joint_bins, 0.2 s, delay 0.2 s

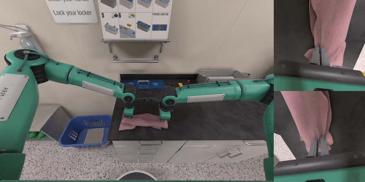R joints 96 42 -108 125 85 -76 -1, 451 -151 26, 1 0 -100, 99 -11 1, 7. L joints 105 21 -117 114 94 -65 -7, 472 41 23, 1 0 -100, -99 11 -1, 4. Torso joints 588. Base. Head 0 41. Camera 139 0 537, 75 0 -66, 0 -100 0

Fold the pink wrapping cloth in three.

132 129 132 131 134 124 128 14 132 129 132 130 133 124 127 0 128 128 128 128 128 128
